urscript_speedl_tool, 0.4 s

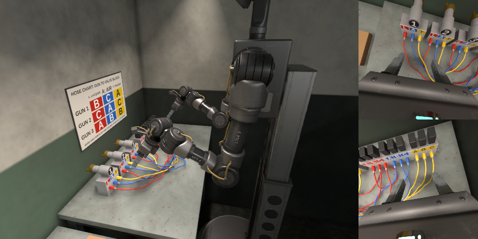R -73 493 1253, -55 83 12, 21 0 98, 70. L -192 494 709, -55 83 12, 22 0 98, 69. Base. Camera 1512, -1 39 92, 100 2 0

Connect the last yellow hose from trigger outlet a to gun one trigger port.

speedl(in_tool([0.002, 0.002, 0.000, 0.00, 0.00, 0.00]), a=5) # right
rq_move(93) # right
speedl(in_tool([0.000, 0.000, 0.000, 0.00, 0.00, 0.00]), a=5) # left
rq_move(94) # left
set_base([0.000, 0.000, 0.000])
